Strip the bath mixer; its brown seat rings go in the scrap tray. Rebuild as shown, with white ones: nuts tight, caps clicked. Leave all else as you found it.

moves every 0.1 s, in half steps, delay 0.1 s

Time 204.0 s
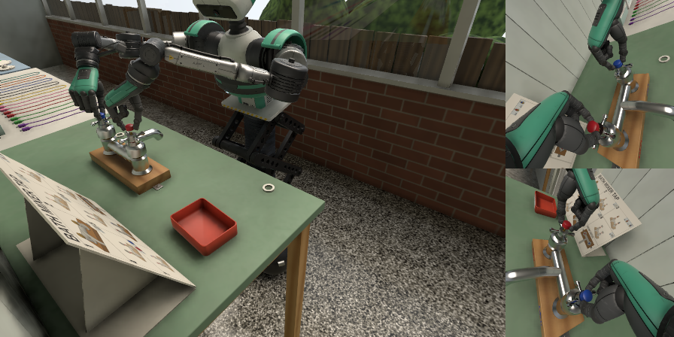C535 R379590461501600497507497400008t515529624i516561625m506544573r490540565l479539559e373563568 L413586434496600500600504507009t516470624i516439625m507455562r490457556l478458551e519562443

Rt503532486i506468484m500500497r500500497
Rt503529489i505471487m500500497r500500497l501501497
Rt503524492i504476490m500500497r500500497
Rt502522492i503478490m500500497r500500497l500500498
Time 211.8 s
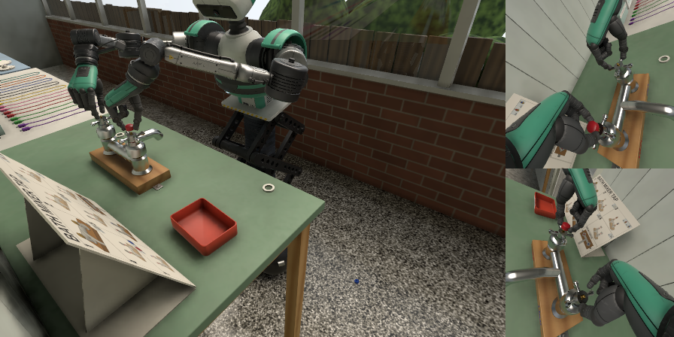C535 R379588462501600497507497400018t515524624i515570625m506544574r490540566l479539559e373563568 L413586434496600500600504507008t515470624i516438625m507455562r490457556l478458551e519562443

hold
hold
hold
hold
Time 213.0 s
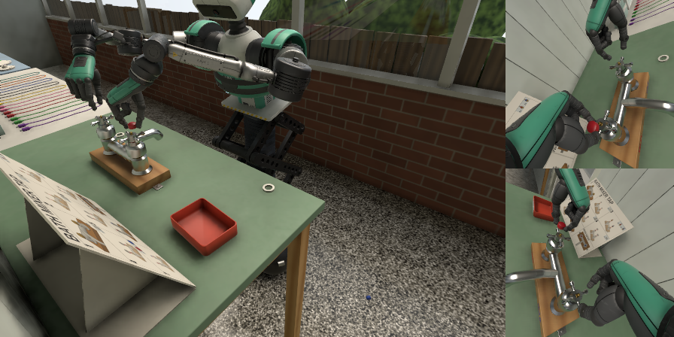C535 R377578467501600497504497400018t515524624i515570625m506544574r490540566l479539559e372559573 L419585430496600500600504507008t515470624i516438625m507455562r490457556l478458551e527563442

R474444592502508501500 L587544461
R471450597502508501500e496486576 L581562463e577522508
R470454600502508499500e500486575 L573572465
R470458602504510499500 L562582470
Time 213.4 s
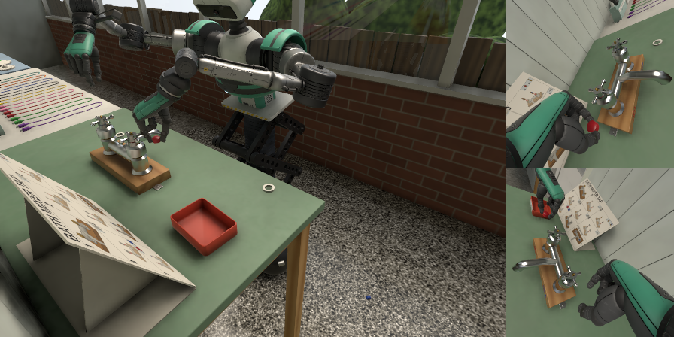C535 R372567486500600497498497400018t515524624i515570625m506544574r490540566l479539559e371557588 L436595422496600500600504507008t515469624i515438626m507455562r490457556l478458551e543568444

R470460602504510499500 L551590475499500498500
R471462604504508499500 L539598483
R469464604502508499500 L528596488
R468466602502508499500 L517584493
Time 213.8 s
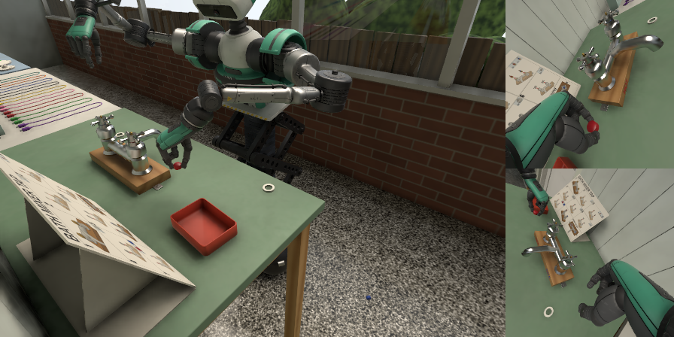C535 R366558507500600499491499400018t515524624i515570625m506544574r490540566l479539559e372557603 L446614418497600500600503507008t515469624i515438626m507455562r490457556l478458551e551574446

R470468600502508499500 L509566495
R476474584502506499500 L504544499
R482482561502506499500 L502528499
R491490534
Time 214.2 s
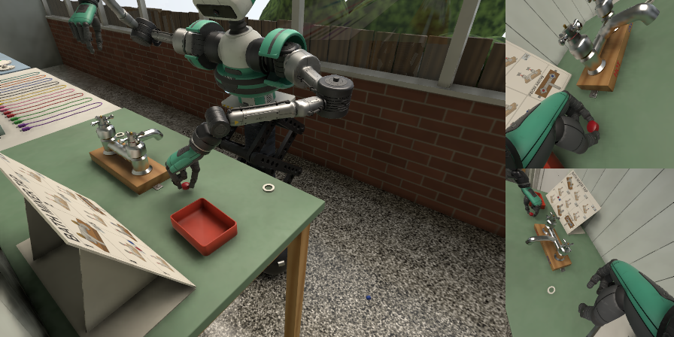C535 R360553525500600499486499401018t515524624i515570625m506544574r490540566l479539559e375558613 L448626417497600500600503507008t515469624i515438626m507455562r490457556l478458551e552577447

hold
L500502500
hold
Lt500493498i501508498
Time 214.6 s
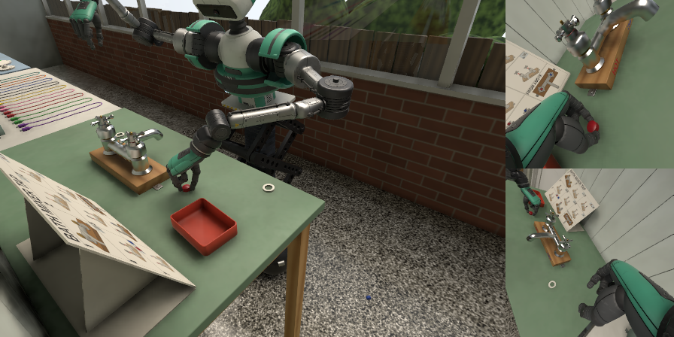C535 R359552528500600499485499401018t515524624i515570625m506544574r490540566l479539559e376559614 L448627417497600500600503508008t516469624i515438626m507455562r490457556l478458551e552577447

Lt500498499i500503499
Lt500501500i500499500
Lt500501500i500499500
Lt500502500i500498500
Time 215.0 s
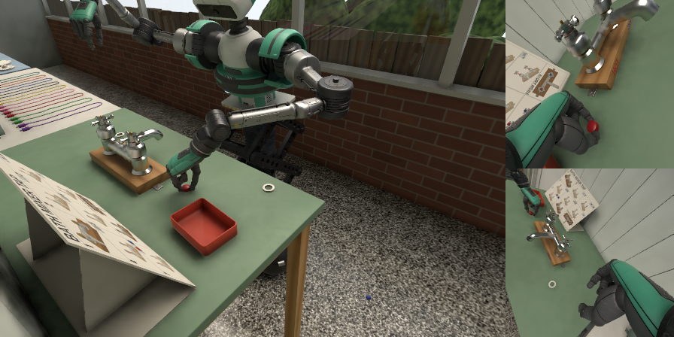C535 R359552528500600500485500401018t515524624i515570625m506544574r490540566l479539559e376558614 L448627417497600500600503507010t515470624i515436626m507455562r490457556l478458551e552577447

Lt500503500
Lt500506500i500494499m500500502r500501501l500501501
Lt500507500m500503504r500500503
L500500500t500507501i500496500m500501506r500502506l501502505
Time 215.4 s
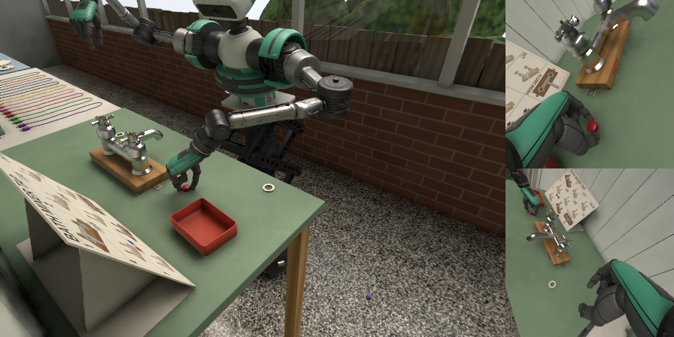C535 R359552528500600500485500401018t515524624i515570625m506544574r490540566l479539559e376558614 L448627417497600500600503507014t515472624i515432625m507455563r490457557l478459551e552577447

Lt500506501i499500500m500500506r500501503l501501504
L500496500t500505501i500502500m500500506r500503504l501502504
L502478499m500500506r500502504l500501504
L504454501500496500500m500501503l500500504
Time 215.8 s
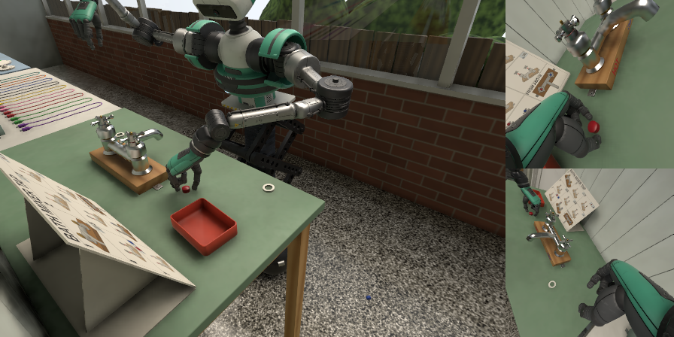C535 R359552528500600500485500401018t515524624i515570625m506544574r490540566l479539559e376559614 L448627417497600500600503507020t515478624i515431625m507457571r490460562l479461556e552576447

L518430499500488500500t500497500m499500502
L537420500500478500500t500496500r500499501
L554418501500472500500t500496500r500499501
L566422500499470498500
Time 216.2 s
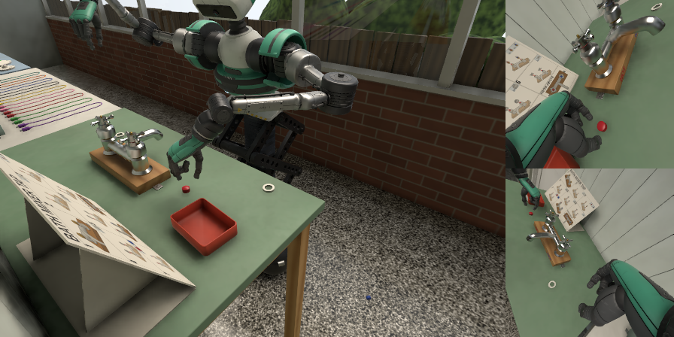C535 R359552528500600500485500401018t515524624i515570625m506544574r490540566l479539559e376558614 L453613417497600500598503518017t515476625i515432625m506457573r490460565l478461560e559572449

L574424498501468498500r500500501
L579428499501468498500
L581432500502470499500
L583434500502470499500
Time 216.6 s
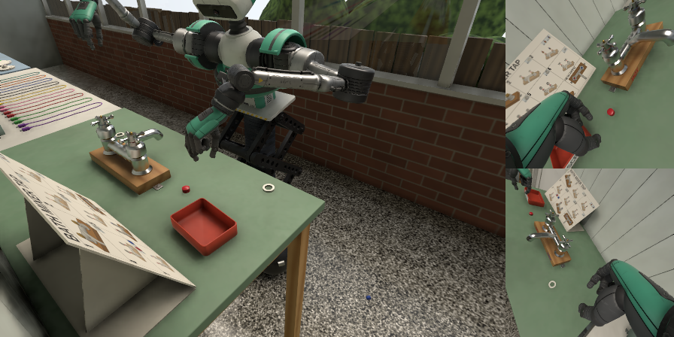C535 R359552528500600500485500401018t515524624i515570625m506544574r490540566l479539559e376558614 L468598417498600499592502540016t515475625i515432625m506457574r490460566l478461560e571568456

L585434499501470498500
L585436499501470498500
L585438499501470498500
L587438499501468498500
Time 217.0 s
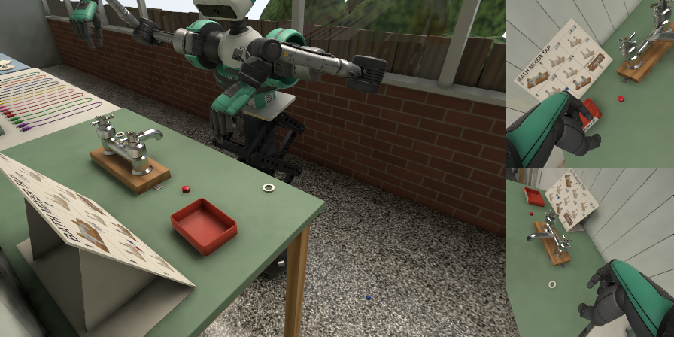C535 R359552528500600500485500401018t515524624i515570625m506544574r490540566l479539559e376558614 L485585417498600499581502558016t515475625i515432625m506457574r490460566l478461560e580566464

L587440501501468498500
L583444500501470498500e523504523
L568454500501476498500
L549466499501484498500
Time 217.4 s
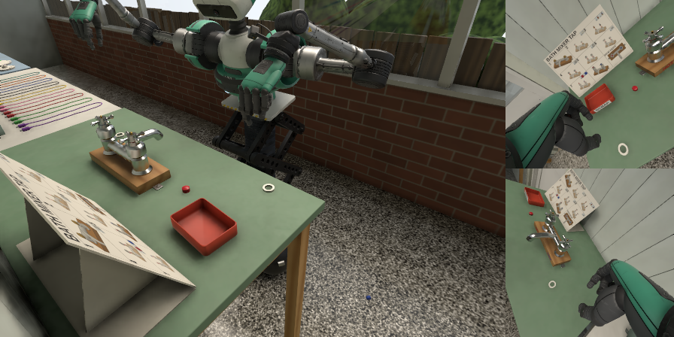C535 R359552528500600500485500401018t515524624i515570625m506544574r490540566l479539559e376559614 L503573417499600499567501575016t515475625i515432625m506457574r490460566l478461560e585566470

L527482499502492499500
hold
hold
L500500500
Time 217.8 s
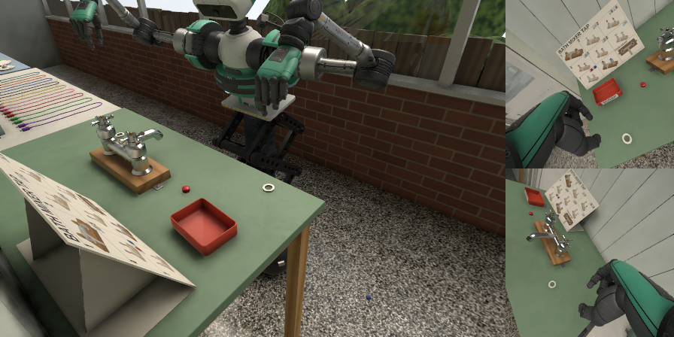C535 R359552528500600500485500401018t515524624i515570625m506544574r490540566l479539559e376559614 L507569417499600500562501578016t515475625i515432625m506457574r490460566l478461560e586566471

hold
B498503500
B495508500
B492514500
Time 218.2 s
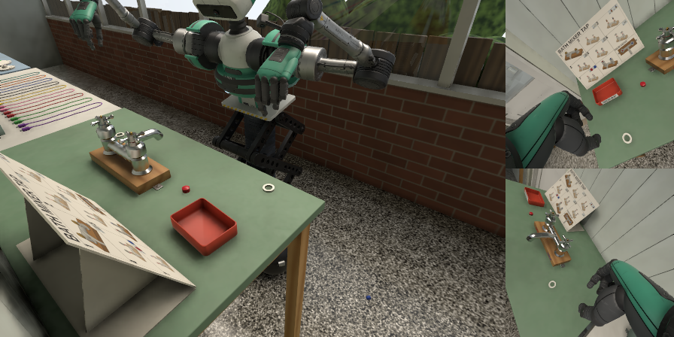C535 R360552528500600500485500401018t515524624i515570625m506544574r490540566l479539559e377559613 L508569417500600500563500578016t515475625i515432625m506457574r490460566l478461560e587566471

L506500500500500500500 B489520500
B485526500
L504500499 B482531500
B480535500
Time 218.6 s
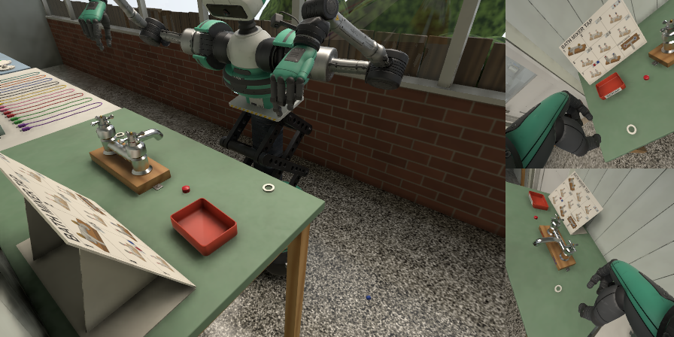C535 R372552526500600500485500401018t515524624i515570625m506544574r490540566l479539559e388559611 L520570414500600500563500578016t515475625i515432625m506457574r490460566l478461560e598566469

B478540500
B475543500
B474546500
B473547500
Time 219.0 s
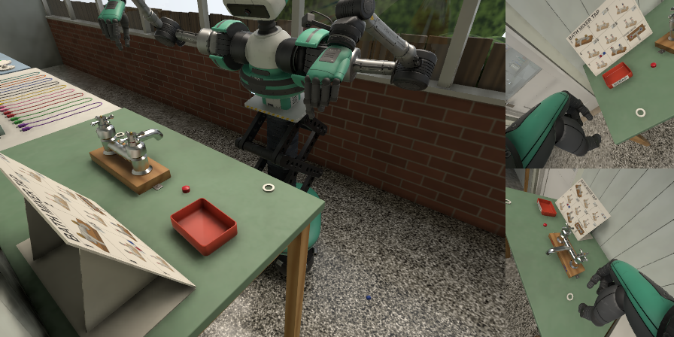C535 R391552522500600500485500401018t515524624i515570625m506544574r490540566l479539559e408559607 L540570410500600500563500578016t515475625i515432625m506457574r490460566l478461560e618566465

B472549500
B471549500
B472549500
B473548500
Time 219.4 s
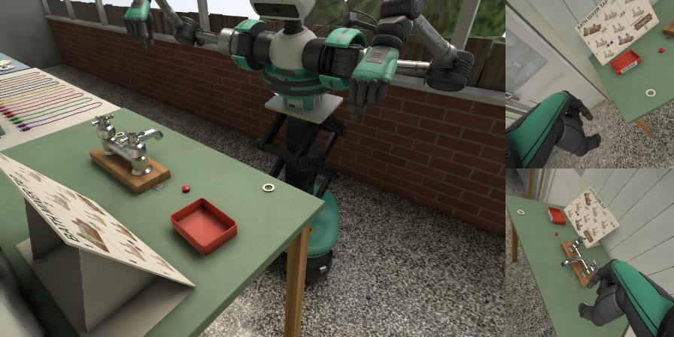C535 R414552518500600500485500401018t515524624i515570625m506544574r490540566l479539559e430558603 L563570406500600500563500578016t515475625i515432625m506457574r490460566l478461560e640566461

B474546500
B475543500
B477540500
B479536500
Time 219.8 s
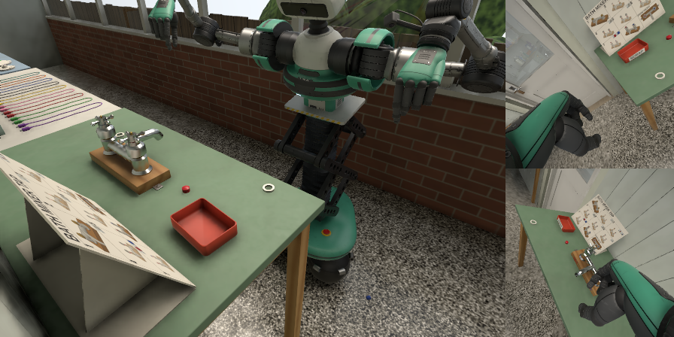C535 R435552514500600500485500401018t515524624i515570625m506544574r490540566l479539559e451559599 L583570402500600500563500578016t515475625i515432625m506457574r490460566l478461560e661566457

B482531500
B485525500
B489520500
B492514500
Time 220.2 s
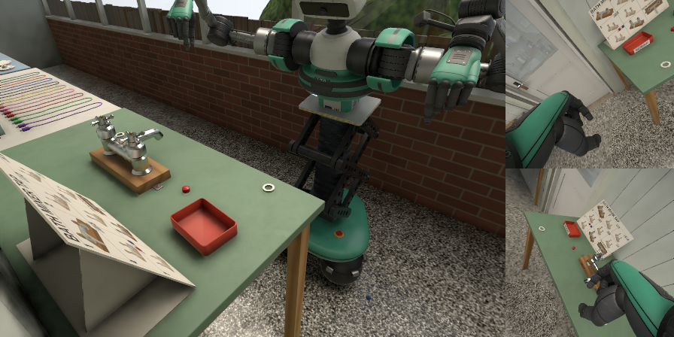C535 R447552511500600500485500401018t515524624i515570625m506544574r490540566l479539559e463558597 L596570400500600500563500578016t515475625i515432625m506457574r490460566l478461560e673566455

B496508500
hold
hold
hold
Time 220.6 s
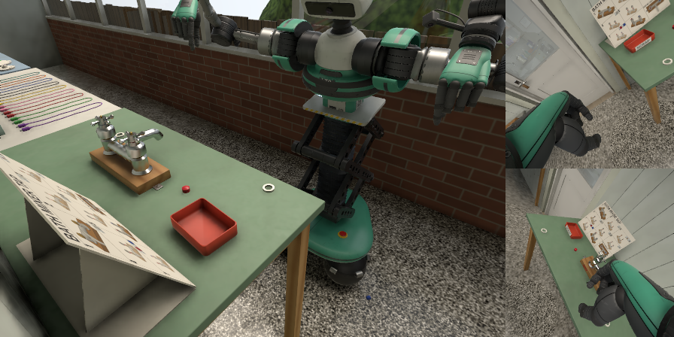C535 R449552511500600500485500401018t515524624i515570625m506544574r490540566l479539559e465558596 L597570399500600500563500578016t515475625i515432625m506457574r490460566l478461560e675566454

hold
hold
hold
hold
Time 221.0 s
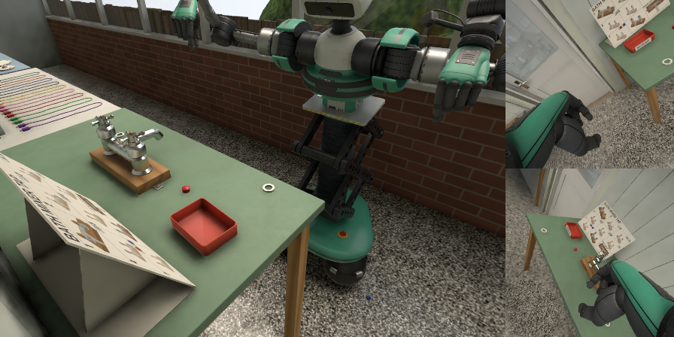C535 R449552511500600500485500401018t515524624i515570625m506544574r490540566l479539559e465558596 L597570399500600500563500578016t515475625i515432625m506457574r490460566l478461560e675566454

hold
R500502500 L500502500
R499512498e493520491 L499512498e501506502
R499526498e489542484 L499526498e501516502
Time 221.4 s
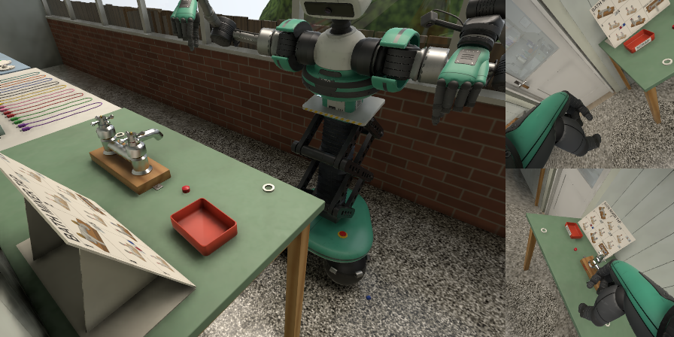C535 R449553511500600499485499401018t515524624i515570625m506544574r490540566l479539559e465560596 L597570399500600500563500578016t515475625i515432625m506457574r490460566l478461560e675566454

R497542497502500499500e487556483 L498540499501500498500e502524506
R495550497502500499500e488560487 L495548497e503526510
R497554497e486566485 L498554499e503534510
R499548498e485566483 L500548500e500540506
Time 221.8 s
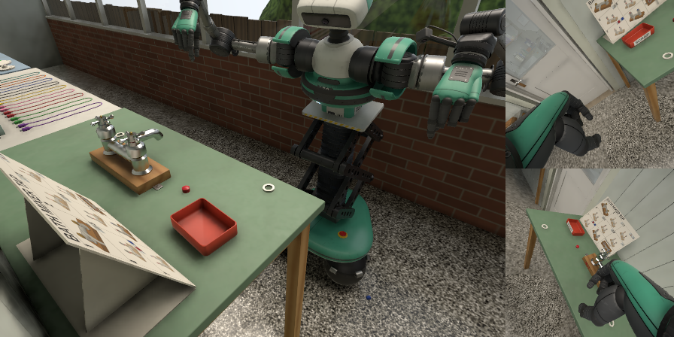C535 R448563510500600500485500401018t515524624i515570625m506544574r490540566l479539559e462572593 L597581399501600501563499578016t515475625i515432625m506457574r490460566l478461560e676572456

R500542500e487558483 L500540500e500538506
R500538500e487554485 L500538500e497534505
R500540500501500498500e487556483 L500540500e497536505
R500536500e486552481 L500538500502500499500e497536503
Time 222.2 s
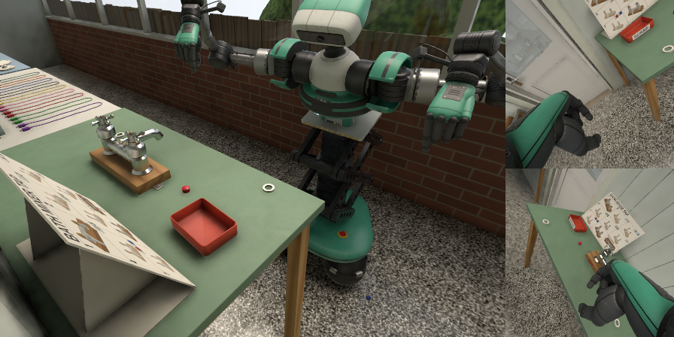C535 R448572510501600500485501401018t515524624i515570625m506544574r490540566l479539559e460584590 L597590399501600501562499578016t515475625i515432625m506457574r490460566l478461560e676580457

R500536500e487550485 L500534500e497532505
R500536500e487550485 L502534499e496532507
R500542500e484560481 L500542500e496538509
R500544500e483564478 L500544500e494542510
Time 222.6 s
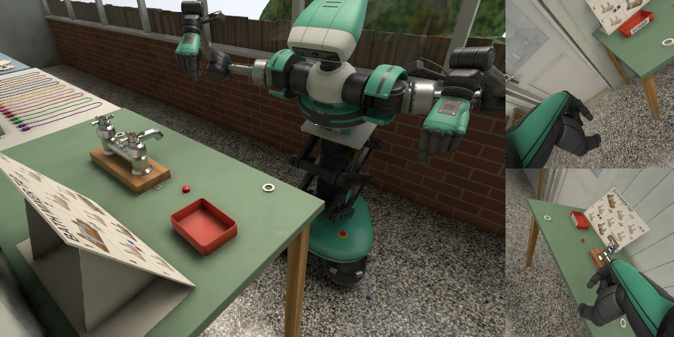C535 R448580510501600501485501401018t515524624i515570625m506544574r490540566l479539559e457595587 L597597399501600501562498578016t515475625i515432625m506457574r490460566l478461560e675587458

R500544500e483566476 L500544500e494544510
R501542502e482564474 L501542502e494544510
R502538501e482562472 L501538502e494542510
R502534501501500502500e481558470 L502534501e493542510
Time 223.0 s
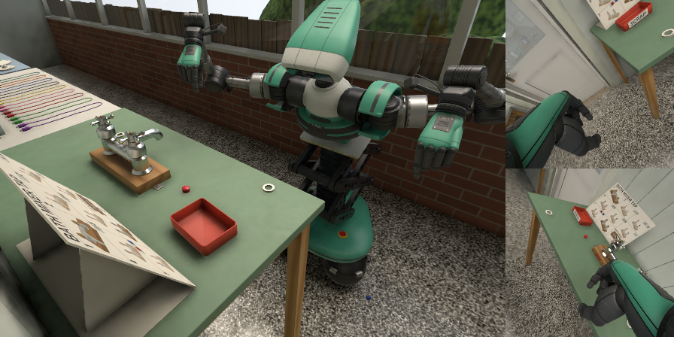C535 R448589510502600501485501401018t515524624i515570625m506544574r490540566l479539559e453608582 L597606399501600501562499578016t515475625i515432625m506457574r490460566l478461560e674595460

R503532503e478560465 L502532501498500501500e492546508
R504526505e477558456 L503526503e490548507
R504514505498500501500e483538467 L503514503499500502500e493534506
R504502505 L504502505e498514507
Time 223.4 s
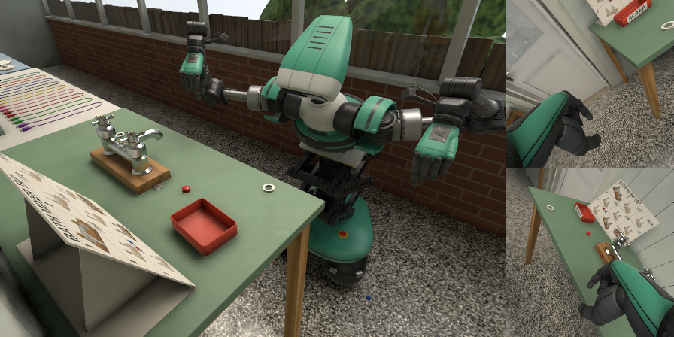C535 R448595510501600500485500401018t515524624i515570625m506544574r490540566l479539559e449619575 L597612399500600500562500578016t515475625i515432625m506457574r490460566l478461560e672604462

hold
R502498501
hold
hold
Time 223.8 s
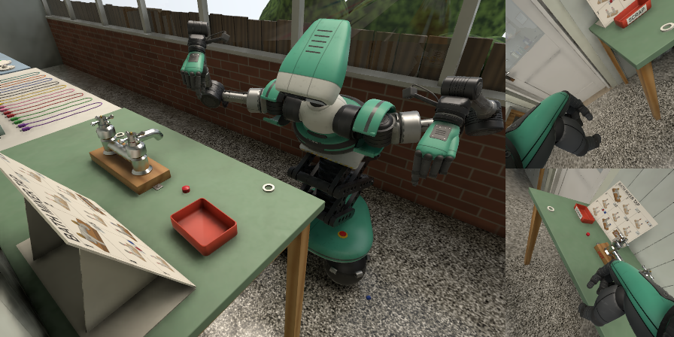C535 R449594511500600499485500401018t515524624i515570625m506544574r490540566l479539559e449619574 L597611400500600500562500578016t515475625i515432625m506457574r490460566l478461560e672604463

L500532492501500498500
L500560485505500496500
L500586479507498496500
L500598477507498494500
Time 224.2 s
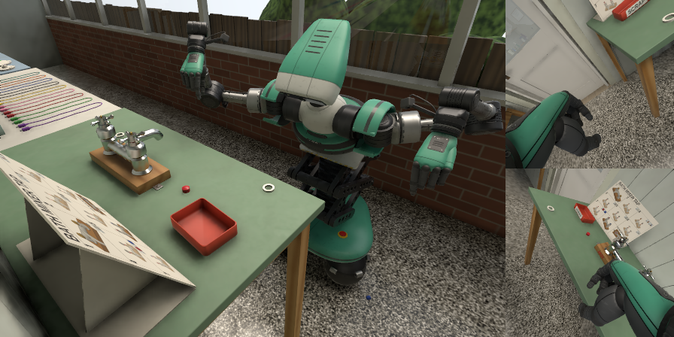C535 R449594511500600500485500401018t515524624i515570625m506544574r490540566l479539559e449619574 L597621397502600503562497578016t515475625i515432625m506457574r490460566l478461560e672604464

R500502500 L500606477506498492500
L500606479509498493500
L501606481509498493500
L501608483507498494500
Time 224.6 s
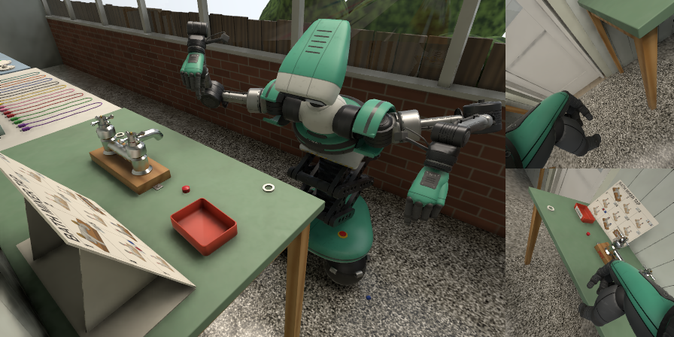C535 R449594511500600500485500401018t515524624i515570625m506544574r490540566l479539559e449619574 L598643393506599509561489579016t515475625i515432625m506457574r490460566l478461560e672604464

L502608485507498494500
L502606485507498494500
L505606488507496494500
L506608492507496494500
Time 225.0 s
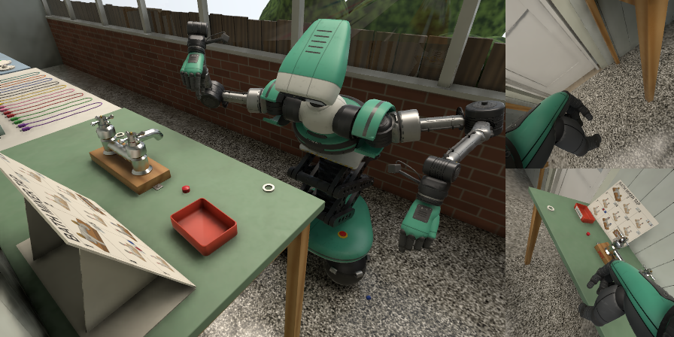C535 R449594511500600500485500401018t515524624i515570625m506544574r490540566l479539559e449619574 L598665390511598515559482579016t515475625i515432625m506457574r490460566l478461560e670603459

L505608496507498494500e488514464
L506608498506498492500e487518460
L507606502506498492500e487520462
L510606507507498494500
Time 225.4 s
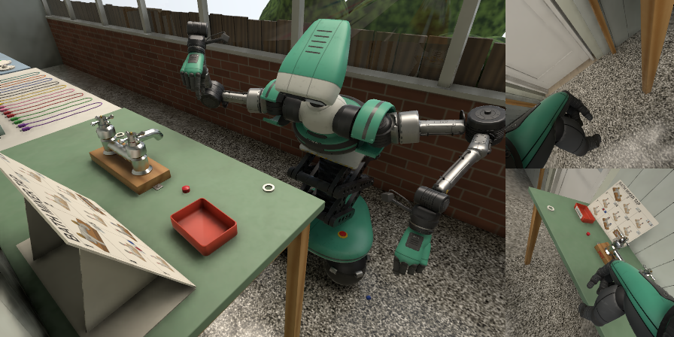C535 R449594511500600500485500401018t515524624i515570625m506544574r490540566l479539559e449619574 L600688390515597521556474579016t515475625i515432625m506457574r490460566l478461560e668606451

L512606513507498494500
L513606517507498494500
L512604522509498493500
L513602525507498494500
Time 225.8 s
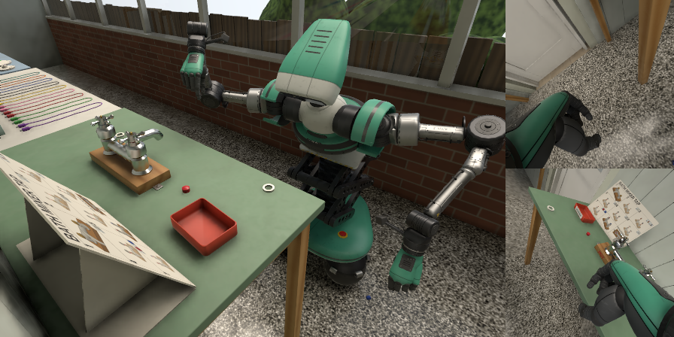C535 R449594511500600500485500401018t515524624i515570625m506544574r490540566l479539559e449619574 L602709394519595527554467578016t515475625i515432625m506457574r490460566l478461560e664611443

L516602529506498492500
L517600533507498494500
L518598536507498494500
L520596540507496494500
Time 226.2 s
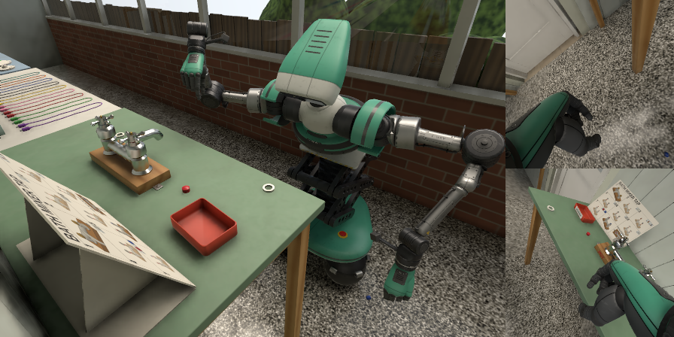C535 R449594511500600500485500401018t515524624i515570625m506544574r490540566l479539559e449619574 L605730401522592532551461576016t515475625i515432625m506457574r490460566l478461560e661618437

L519596545507498494500
L520594548507498494500
L523590554507498494500
L524586558509498493500
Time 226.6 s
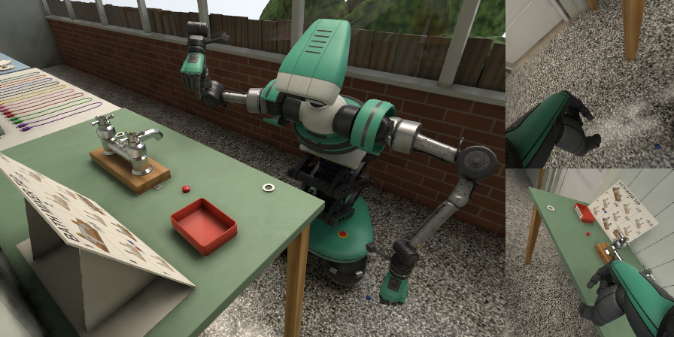C535 R449594511500600500485500401018t515524624i515570625m506544574r490540566l479539559e449619574 L610750411526589538548454575016t515475625i515432625m506457574r490460566l478461560e657628432

L525584560508498492500
L526582563506498492500
L527578567507498494500
L528574571507498494500e478548496
